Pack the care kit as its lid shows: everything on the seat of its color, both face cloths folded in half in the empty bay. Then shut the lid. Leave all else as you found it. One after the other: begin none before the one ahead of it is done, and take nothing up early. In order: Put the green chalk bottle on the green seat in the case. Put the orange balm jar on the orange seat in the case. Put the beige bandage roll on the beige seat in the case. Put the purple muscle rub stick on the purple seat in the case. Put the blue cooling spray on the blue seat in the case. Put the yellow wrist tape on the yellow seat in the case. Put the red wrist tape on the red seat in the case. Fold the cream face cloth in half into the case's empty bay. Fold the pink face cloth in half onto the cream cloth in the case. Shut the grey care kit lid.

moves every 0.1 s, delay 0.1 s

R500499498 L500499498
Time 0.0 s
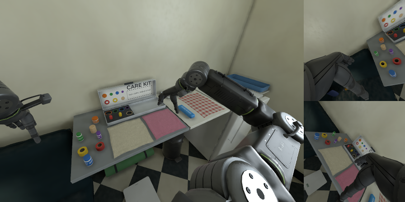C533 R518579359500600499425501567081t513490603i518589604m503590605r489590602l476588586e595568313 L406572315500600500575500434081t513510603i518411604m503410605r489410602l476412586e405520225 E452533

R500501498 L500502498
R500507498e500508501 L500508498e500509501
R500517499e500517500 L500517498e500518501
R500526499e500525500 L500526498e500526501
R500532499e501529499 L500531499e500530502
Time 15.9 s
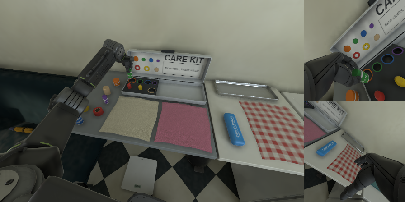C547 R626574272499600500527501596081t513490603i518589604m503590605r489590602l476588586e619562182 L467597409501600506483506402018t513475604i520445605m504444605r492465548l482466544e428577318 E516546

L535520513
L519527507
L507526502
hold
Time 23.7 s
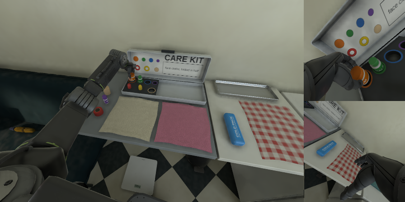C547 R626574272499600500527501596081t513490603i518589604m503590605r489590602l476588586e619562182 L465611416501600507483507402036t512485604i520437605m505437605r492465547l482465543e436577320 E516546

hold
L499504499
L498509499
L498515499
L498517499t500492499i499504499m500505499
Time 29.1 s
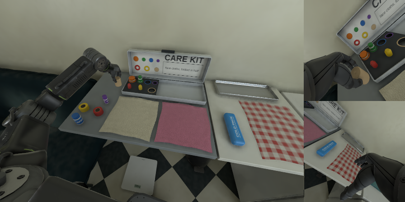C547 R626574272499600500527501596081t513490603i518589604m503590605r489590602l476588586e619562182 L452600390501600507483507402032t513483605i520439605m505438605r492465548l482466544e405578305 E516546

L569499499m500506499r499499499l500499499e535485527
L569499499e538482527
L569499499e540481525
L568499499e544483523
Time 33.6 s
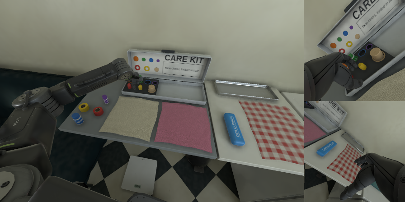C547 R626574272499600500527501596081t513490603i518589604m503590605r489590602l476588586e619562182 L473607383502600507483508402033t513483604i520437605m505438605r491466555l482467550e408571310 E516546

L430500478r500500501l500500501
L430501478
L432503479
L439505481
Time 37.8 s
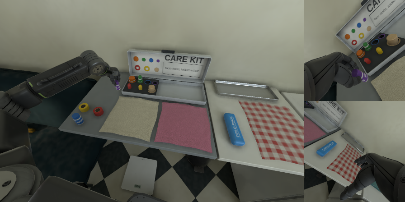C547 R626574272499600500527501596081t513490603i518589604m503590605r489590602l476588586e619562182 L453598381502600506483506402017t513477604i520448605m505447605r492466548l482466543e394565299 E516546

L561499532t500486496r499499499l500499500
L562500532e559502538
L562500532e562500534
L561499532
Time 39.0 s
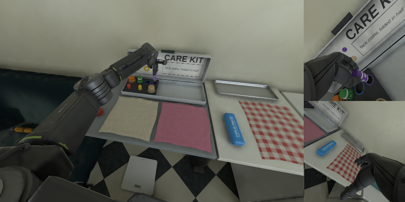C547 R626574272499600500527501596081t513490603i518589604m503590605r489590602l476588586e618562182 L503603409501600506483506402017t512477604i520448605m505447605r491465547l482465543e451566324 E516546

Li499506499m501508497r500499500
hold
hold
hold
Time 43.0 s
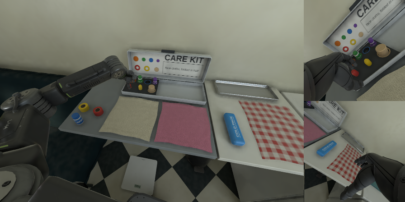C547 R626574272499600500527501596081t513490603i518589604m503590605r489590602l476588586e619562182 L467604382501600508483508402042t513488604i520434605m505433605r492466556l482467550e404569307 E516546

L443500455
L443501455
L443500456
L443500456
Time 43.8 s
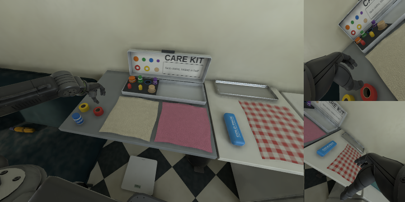C546 R626574272499600500527501596081t513490603i518589604m503590605r489590602l476588586e619562183 L431605354501600507483507402042t513488604i520434605m505433605r492466556l482467550e377552271 E516546

L446506458
L452507463
L460509469
L472507478
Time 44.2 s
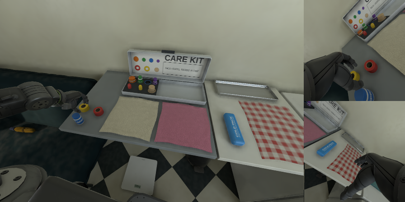C546 R626574272499600500527501596081t513490603i518589604m503590605r489590602l476588586e619562183 L416606342501600507483507402042t513488604i520434605m505433605r492466556l482467550e375540252 E516546

hold
hold
hold
L499500499
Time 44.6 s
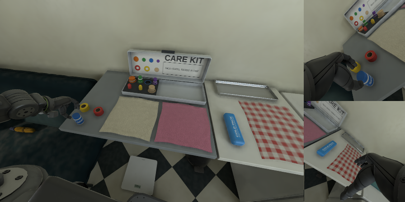C546 R626574272499600500527501596081t513490603i518589604m503590605r489590602l476588586e619562183 L407608335501600507483507402042t513488604i520434605m505433605r492466556l482467550e376536246 E516546

hold
hold
L500508500
L500516500t500497500i500503500m500503500
L500521500t500491500i500508500m500509500
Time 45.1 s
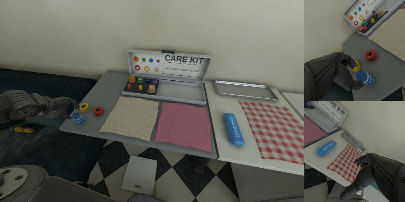C546 R626574272499600500527501596081t513490603i518589604m503590605r489590602l476588586e619562183 L407609335501600507483507402042t513488604i520434605m505433605r492466556l482467550e376536246 E516546

L500520500t500498500i500501500m500501500
L500514499t500493499i499502500m500502499r500500499l500500499
Lt500498500i500504500m500505500r500499500l501500500
Lt500497500i500505500m500505500r500500501
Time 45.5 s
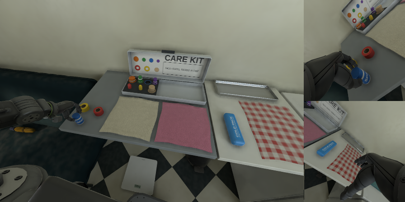C546 R626574272499600500527501596081t513490603i518589604m503590605r489590602l476588586e619562183 L407615335501600507483507402032t513482604i520437605m505437605r492466555l482467550e376539248 E516546

Lt500500501i500505500m500505500r500500501l500500501
Lt500496499i500501499m500500499r500500499
Lt501489498i499502499m500502499r500500497l500500498
L500494500t501484496i499504499m500505498
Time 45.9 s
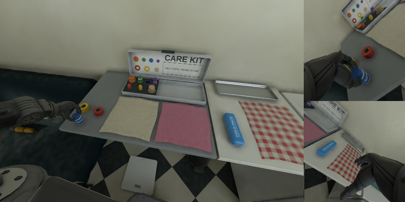C546 R626574272499600500527501596081t513490603i518589604m503590605r489590602l476588586e619562183 L407616335501600507483507402027t513481604i520441605m505441605r492466555l482467550e375539249 E516546

L500483500t501487497i499506499r500500498
L500466500t501487497i499508499m500508498r500500498l501499498
L500450499r500500498e505482483
L508445505r500500498l501500498
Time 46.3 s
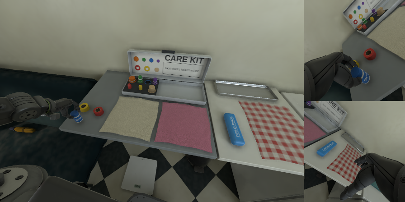C546 R626574272499600500527501596081t513490603i518589604m503590605r489590602l476588586e619562183 L407610335501600507483507402025t513479604i520441605m505441605r492466552l482467547e376537247 E516546

L521452517r500500498l500500498
L535467530
L545483541t501486496r500500498l500500498
L550493546
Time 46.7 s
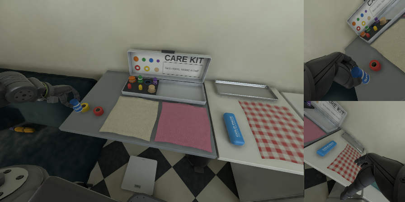C546 R626574273499600500527500596081t513490603i518589604m503590605r489590602l476588586e619562183 L412596340501600507483507402025t513479604i520441605m505441605r492466550l482467545e376535249 E516546

L553498548
L554499548r500499499l500499499
L554499547
L555499547
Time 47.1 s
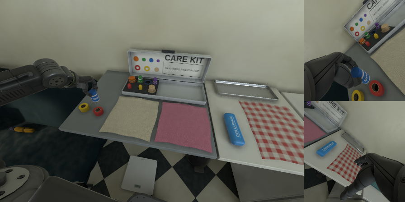C546 R626574272499600500527501596081t513490603i518589604m503590605r489590602l476588586e619562183 L428594354501600506483506402025t513479604i520441605m505441605r492466549l482466544e377549269 E516546

L555499548
L555500548r500499499l500499499e546538564
L555500548e550529559
L555499547e553519554
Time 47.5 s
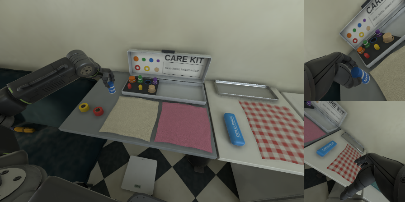C547 R626574272499600500527501596081t513490603i518589604m503590605r489590602l476588586e619562183 L447594372502600506483506402025t513479604i520441605m505441605r492465548l482465543e388564291 E516546

L555499547e555508550
L555499547e558503546
L554499548e561498542
L554499548
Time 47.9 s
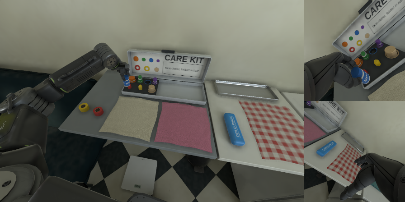C547 R626574272499600500527501596081t513490603i518589604m503590605r489590602l476588586e619562182 L463594385502600505483506402025t513479604i520441605m505441605r492465547l482465543e405569308 E516546

L554499548
L552500547
L550502545
L541508537
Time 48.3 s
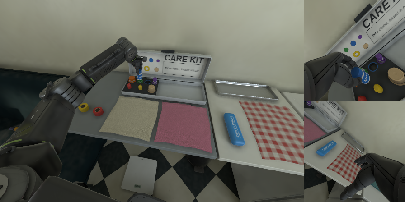C547 R626574272499600500527501596081t513490603i518589604m503590605r489590602l476588586e619562182 L482594403502600505483505402025t513479604i520441605m505441605r492465547l482465542e426568320 E516546

L528519525
L514528514
L504533506
L499528502
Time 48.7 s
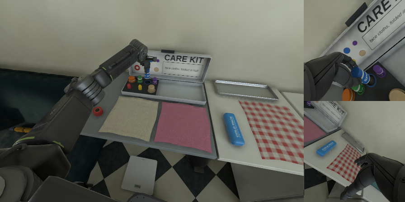C547 R626574272499600500527501596081t513490603i518589604m503590605r489590602l476588586e618562182 L491599411501600505483506402025t513479604i520441605m505441605r492465547l482465542e443567324 E516546

hold
hold
hold
L499500499
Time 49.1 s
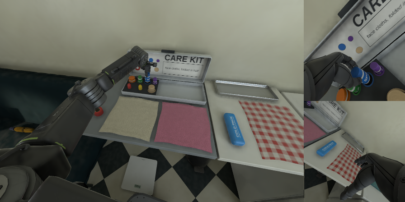C547 R626574272499600500527501596081t513490603i518589604m503590605r489590602l476588586e618562182 L491606412501600506483507402025t513479604i520441605m505441605r492465547l482465542e445570323 E516546

hold
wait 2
L499504499
L500510498
L500516498
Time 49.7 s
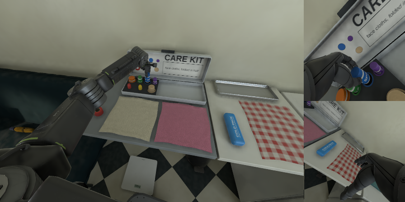C547 R626574272499600500527501596081t513490603i518589604m503590605r489590602l476588586e618562182 L491607412501600507483507402025t513479604i520441605m505441605r492465547l482465542e445570323 E516546

L500519498t501490498i500505499m500505499
L499515499t500496499i500502499m500502499
L499509499t500501500i500499500m500499500
Lt500501500m500499500
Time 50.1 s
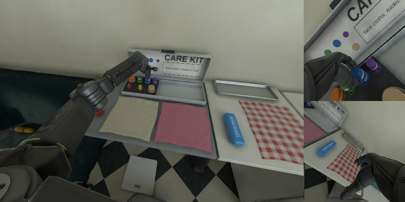C547 R626574272499600500527501596081t513490603i518589604m503590605r489590602l476588586e618562182 L492613412501600507483507402027t513480604i520441605m505441605r492465547l482465542e445572323 E516546

L499501499t500502500i500498500m500498500
Lt500502500i500497500m500498500
Lt500505500i500495500m500495500r500500501l500501501
Lt500505500r500502503
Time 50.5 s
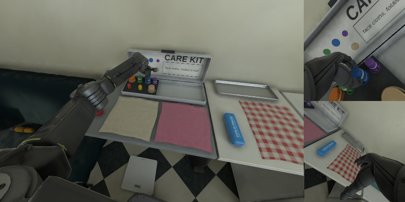C547 R626574272499600500527501596081t513490603i518589604m503590605r489590602l476588586e618562182 L492613412501600507483507402031t512482604i520438605m505439605r492465547l482465542e445573323 E516546

Lr500501505l500502504
hold
L498493499r500500502
L498483499r500500502l501500504
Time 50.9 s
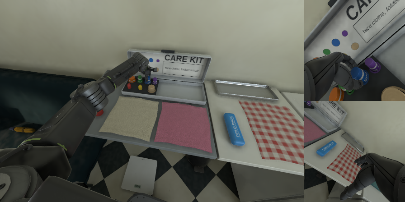C547 R626574272499600500527501596081t513490603i518589604m503590605r489590602l476588586e618562182 L492613412501600507483507402039t512486604i520435605m505435606r492466552l482467546e445573322 E516546

L492476494
L480475487r500500502l501500502
L464480478t500505500i500495500m500495500l500500501
L450488470t500509500i500491500m500491500r500500502
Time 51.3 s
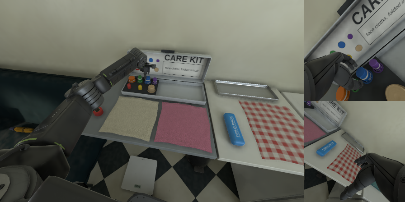C547 R626574272499600500527501596081t513490603i518589604m503590605r489590602l476588586e618562182 L490608410501600507483507402040t512487604i520435605m505434606r492466554l482467550e442571322 E516546

L441494464
L437498461
L436499460
L435500460
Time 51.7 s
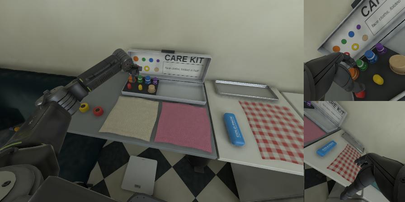C547 R626574272499600500527501596081t513490603i518589604m503590605r489590602l476588586e619562182 L474605400501600507483508402056t512495604i520426606m505426606r492466556l482467550e421574316 E516546

L435500459e437491459
L435500459e440484456
L436499459
L436499460
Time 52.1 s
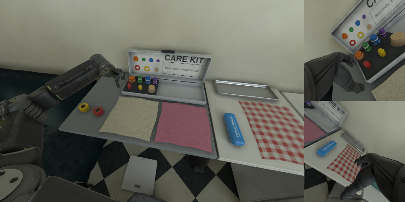C547 R626574272499600500527501596081t513490603i518589604m503590605r489590602l476588586e619562182 L451605386501600508483508402057t512495604i520426605m505426606r492466556l482467550e401572304 E516546

L436499460
L435500460
L436502460
L436505460
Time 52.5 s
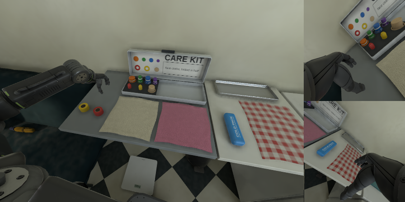C547 R626574272499600500527501596081t513490603i518589604m503590605r489590602l476588586e619562182 L434605375501600507483508402057t512495604i520426605m505426606r492466556l482467550e385564287 E516546

L439512462
L444523464
L452529470
L463530476
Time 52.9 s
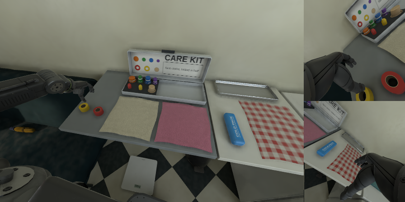C546 R626574272499600500527501596081t513490603i518589604m503590605r489590602l476588586e619562183 L412609362501600507483507402057t512495604i520426605m505426606r492466556l482467550e378551271 E516546

L475523484
L486513491
hold
hold
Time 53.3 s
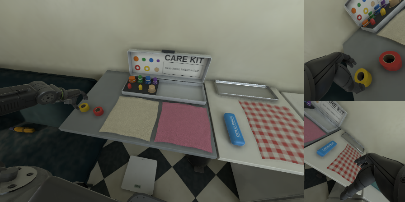C546 R626574272499600500527501596081t513490603i518589604m503590605r489590602l476588586e619562183 L404617357501600507483507402057t512495604i520426605m505426606r492466556l482467550e377546266 E516546

L500500499
hold
L500501499
L501507499
L501515500t500496500i500502500m500503500
L501519500t500494500i500508500m500508500
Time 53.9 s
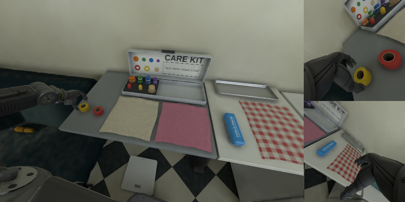C546 R626574272499600500527501596081t513490603i518589604m503590605r489590602l476588586e619562183 L404618357501600507483507402057t512495604i520426605m505426606r492466556l482467550e377546266 E516546

L501520500t500494500i500510500m500510500
L500514499t500495500i500504500m500505500
Lt500496500i500504500
Li500502500m500502499
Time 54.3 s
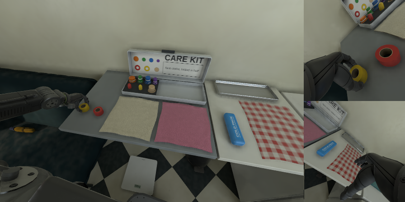C546 R626574272499600500527501596081t513490603i518589604m503590605r489590602l476588586e619562183 L404624357501600507483507402044t512490604i520433606m505433606r492466556l482467550e377548268 E516546

Lt501491499i499505499m500506498r500500498l500500498
Lt501486498i499508499m500509498
Lt501485498r500500497l501500498
L500495499t501485498i499508499m500509498l501500498
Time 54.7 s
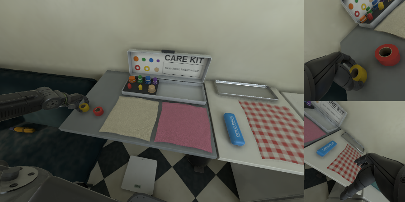C546 R626574272499600500527501596081t513490603i518589604m503590605r489590602l476588586e619562183 L404624357501600507483507402042t512489604i520435605m505434605r492466554l482467548e377548268 E516546

L500484499r499500498
L500468500r499500498l500500498
L502451500
L513449505t501484498m500508499r500500498l500500498
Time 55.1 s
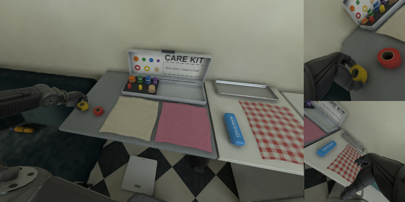C546 R626574272499600500527501596081t513490603i518589604m503590605r489590602l476588586e619562183 L404618357501600507483507402042t512489604i520435605m505435605r491466551l482467546e377547267 E516546

L532460513
L548476522r500499498l500499498
L559489528
L563496530
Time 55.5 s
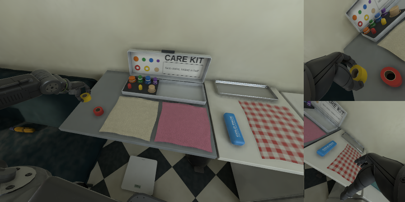C546 R626574272499600500527501596081t513490603i518589604m503590605r489590602l476588586e619562183 L414606362501600506483506402041t512489604i520435605m505435606r492466549l482466544e377547269 E516546

L564499530m500508498r500499498l500499499
L565499529e529541551
L565499529
L565498529
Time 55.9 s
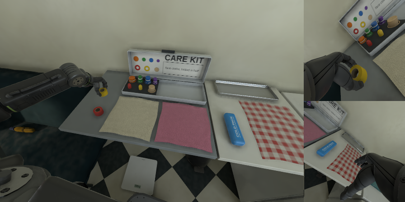C546 R626574272499600500527501596081t513490603i518589604m503590605r489590602l476588586e619562183 L432606370501600506483506402041t512489604i520435605m505435606r492465547l482465543e383562284 E516546

L565498530
L565499530
L565499529
L565500529
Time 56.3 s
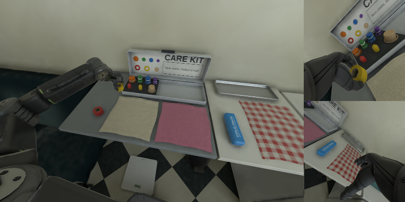C547 R626574272499600500527501596081t513490603i518589604m503590605r489590602l476588586e619562182 L455606382501600506483506402041t512489604i520435605m505435605r492465547l482465543e396572300 E516546

L564499528
L557502525
L545506520
L529509513
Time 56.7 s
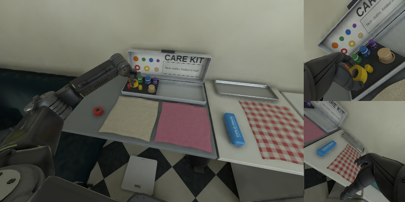C547 R626574272499600500527501596081t513490603i518589604m503590605r489590602l476588586e619562182 L475606391501600506483506402041t512489604i520435605m505435605r492465547l482465543e414576312 E516546

L514507507
L505504502
hold
hold
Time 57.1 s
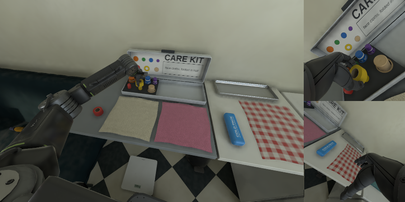C547 R626574272499600500527501596081t513490603i518589604m503590605r489590602l476588586e619562182 L480608394501600506483506402041t512489604i520435605m505435605r492465547l482465543e422577315 E516546

hold
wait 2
L499502500
L499506501
L499512502
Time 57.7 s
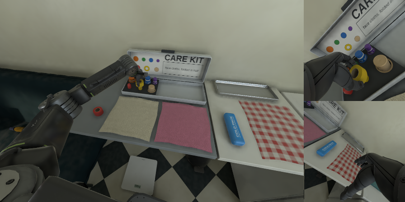C547 R626574272499600500527501596081t513490603i518589604m503590605r489590602l476588586e619562182 L480608394501600507483507402041t512489604i520435605m505435605r492465547l482465543e422578315 E516546

L499517501
L499520500
L499519499t500488499i500506500m500506499r500499500
L499515499t500496500i500502500m500502500r500499500
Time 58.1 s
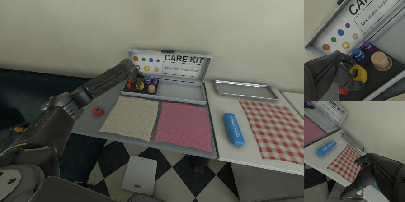C547 R626574272499600500527501596081t513490603i518589604m503590605r489590602l476588586e619562182 L480614394501600507483507402042t512489604i520435605m505435606r492465547l482465543e422580315 E516546

L499509499t500501500i500499500m500499500r500501500
L499504499500500500500t500501500i500498500m500499500r500501500
Lt500501500i500498500m500498500
Lt500502500i500498500m500498500
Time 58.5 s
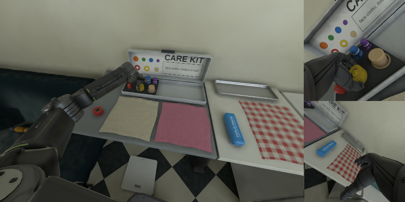C547 R626574272499600500527501596081t513490603i518589604m503590605r489590602l476588586e619562182 L480617394501600507483507402045t512491605i520433606m505433606r492465547l482465543e423581314 E516546

Lt500505500i500494500m500494500r500500501l500500501
Lm500494500r500502502l501502502
Lt500503500r500501505l501502504
Ll500501503
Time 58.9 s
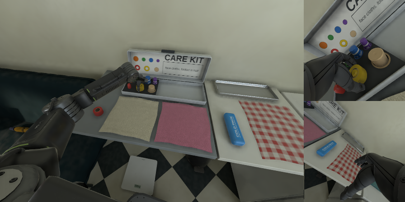C547 R626574272499600500527501596081t513490603i518589604m503590605r489590602l476588586e619562182 L480617394501600506483507402055t512495605i520428606m505427606r492466549l482466544e423581314 E516546

L499494500r500500503e500494502
L499484500t500499500r500500502l500500501
L497473498r500500502l500500501
L493463494l500500501
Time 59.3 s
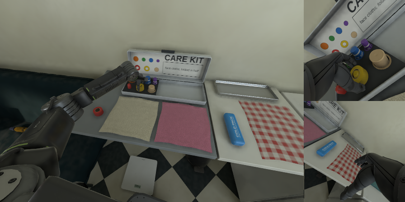C547 R626574272499600500527501596081t513490603i518589604m503590605r489590602l476588586e619562182 L480616394501600507483507402056t512496605i520427606m505426606r492466553l482467547e422580315 E516546

L483464485t500501500i500498500m500499500r500500502l500500501
L468475474l501500501
L455487464l501500502
L447496458
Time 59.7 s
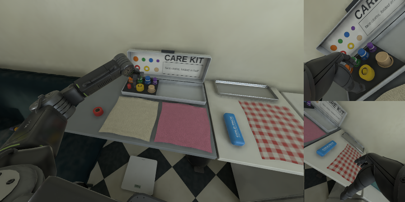C547 R626574272499600500527501596081t513490603i518589604m503590605r489590602l476588586e618562182 L474605389501600507483507402058t512496605i520425606m505425606r492466555l482467548e417576314 E516546

L444498456
L444500455
L444500455
L445500455
